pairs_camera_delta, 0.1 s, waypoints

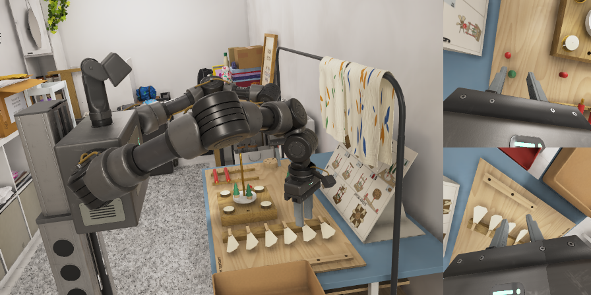R 221 189 1007, 11 94 32, -64 31 -70, 37. L 256 59 1494, 13 99 -10, -99 13 0, 43. Base. Camera 1407, -11 -94 -32

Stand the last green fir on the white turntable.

R: position x=-1 y=-1 z=+0 rotation rx=+0.2 ry=-0.1 rz=+0.1 | L: position x=+9 y=+10 z=+8 rotation rx=-0.2 ry=-2.3 rz=+0.1 | base forward=+0 left=+0 turn_left=+0.0
